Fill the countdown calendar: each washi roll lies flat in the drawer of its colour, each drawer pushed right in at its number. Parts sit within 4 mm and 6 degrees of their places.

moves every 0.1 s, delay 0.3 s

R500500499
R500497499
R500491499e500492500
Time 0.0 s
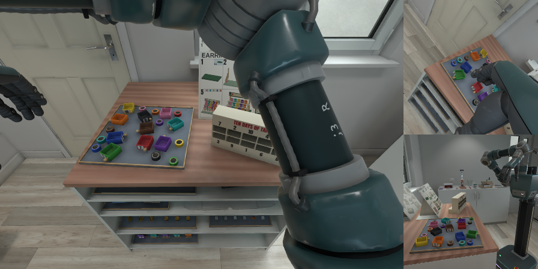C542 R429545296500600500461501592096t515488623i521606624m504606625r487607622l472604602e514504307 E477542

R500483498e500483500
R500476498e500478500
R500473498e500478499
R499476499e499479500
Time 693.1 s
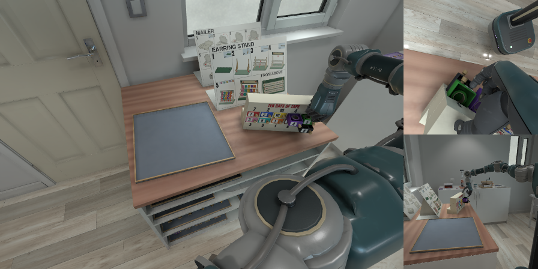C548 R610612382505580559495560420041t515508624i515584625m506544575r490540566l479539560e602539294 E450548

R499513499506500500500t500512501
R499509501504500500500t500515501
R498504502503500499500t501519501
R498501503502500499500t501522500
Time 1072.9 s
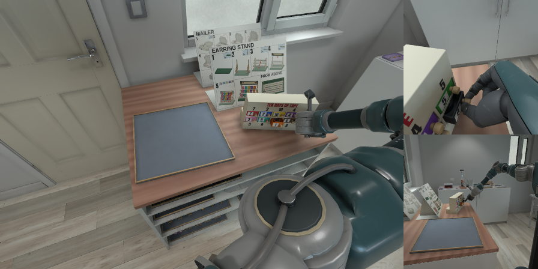C548 R614633382503577564600499495000t516538623i516557624m507545563r490543556l478542550e602540295 E450548

R499499494
R499499495
R499500495
hold
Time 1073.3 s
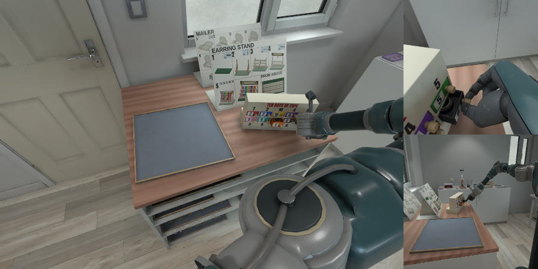C548 R614633380504577564600499495000t516538623i516557624m507545563r490543556l478542550e602540294 E450548

R499499498
hold
Rt502521491i504480491
Rt500513495i502488495
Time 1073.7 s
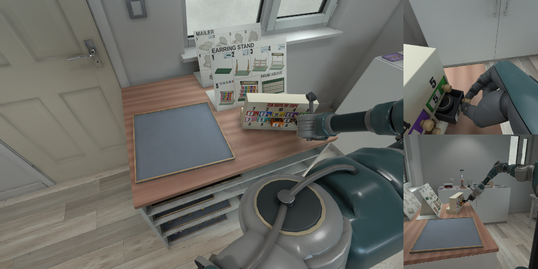C548 R614633379503577564600499495000t516538623i516557624m507545563r490543556l478542550e602539293 E450548

Rt500509497i502491497
R499499498
R499499497
R499499496
R499499495t500513496i501489496
R499499494t501516495i502486495e502501496
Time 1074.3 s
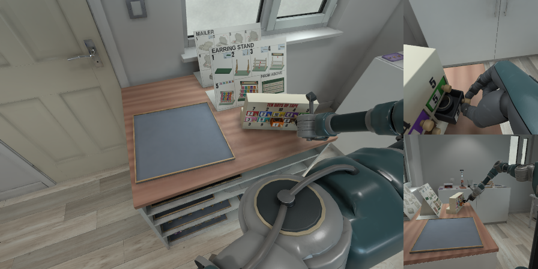C548 R613633379503577564600499495000t515537624i517558625m507545563r490543556l478542550e602539293 E450548

R499499494t501518493i502483493e502502496
R499500494t501520492i503481492
R498500495t502523490i504478490
R499499495t503525489i505476489
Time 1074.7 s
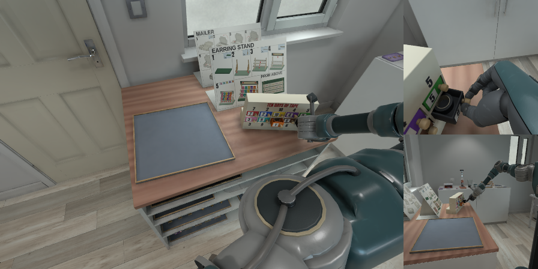C548 R614633377503577564600500495000t516537624i516558625m507545563r490543556l478542550e603539292 E450548

Rt502522491i504479491
R499499498t502518493i503482493
Rt501517494i503484494
Rt501514495i502487495
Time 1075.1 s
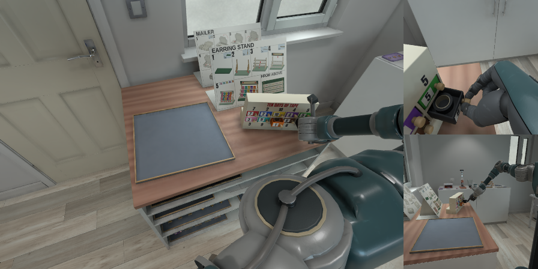C548 R613633376504577564600499495000t515537624i516557624m507545563r490543556l478542550e603539291 E450548

Rt501510496i501490496
Rt500505498i501495498
Rt500501500i501500500
Rt500499500i500501500
Rt500499500i500501500
Rt500499500i500502500
Rt500498500i500502500
Rt500493500i499506500m500499504r500499504l500499503
Ri499505500
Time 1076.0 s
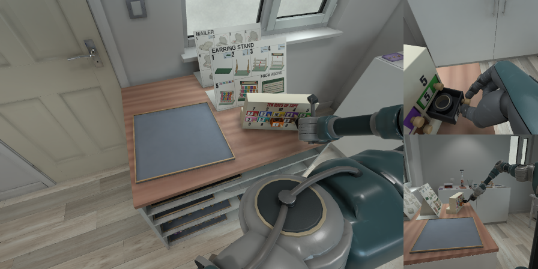C548 R613633376503577564600499495003t515535624i516560625m507545563r490543556l478542550e603539291 E450548

Rm500499508r500498507l501498506
Rl501499503
Rr500501503
Rm500500502r500500502l500500502
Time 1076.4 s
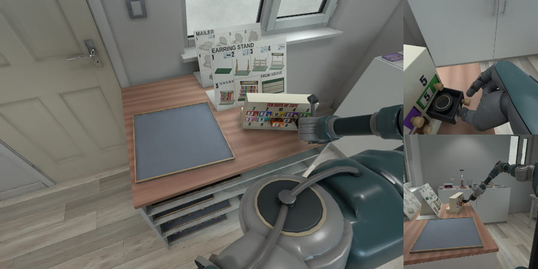C548 R613633376503577564600499495011t515529624i516565625m507544566r490542560l478540553e603539291 E450548

R499497499m500500502r500500502
R499495498m500500502r500499502
R499490497m500500502l500500502
R499485496
R500484497498500501500l501500501
